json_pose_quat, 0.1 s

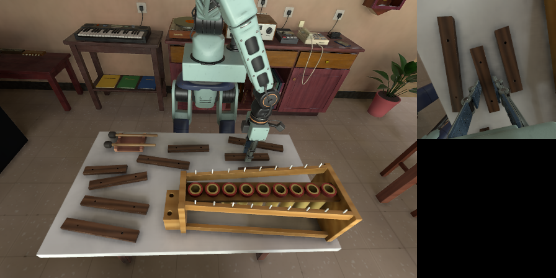R 355 168 767, 0 -1 -100, 100 2 0, 31. Base. Camera 882 -42 1376, -71 6 -71, 3 100 5
{"arm": {"position": [0.355, 0.168, 0.767], "rotation": [0.006, 0.701, 0.713, -0.003], "gripper": 0.031}, "base": [0.000, 0.000, 0.000]}

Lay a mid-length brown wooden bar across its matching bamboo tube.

{"arm": {"position": [0.355, 0.168, 0.773], "rotation": [0.006, 0.701, 0.713, -0.002], "gripper": 0.022}}
